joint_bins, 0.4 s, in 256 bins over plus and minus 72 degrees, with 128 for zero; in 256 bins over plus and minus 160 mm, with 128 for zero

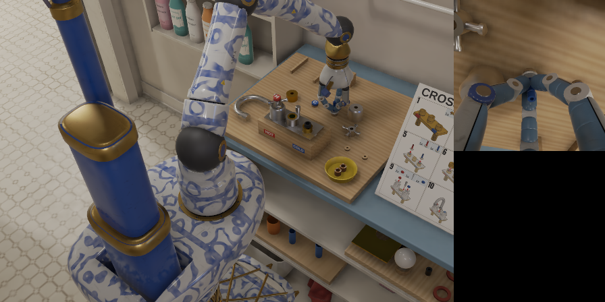R joints -21 42 -38 98 32 51 -103, 544 -51 795, 0 0 -100, 28 96 0, 4, tips 0 -8 146, 9 5 147, -10 6 147. Torso joints 432. Base. Camera -485 -652 1799, 49 52 -70, 65 -76 -10

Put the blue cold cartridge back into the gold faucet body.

123 117 123 135 122 131 129 0 128 129 128 128 128 128 129 127 127 128 128 128 128
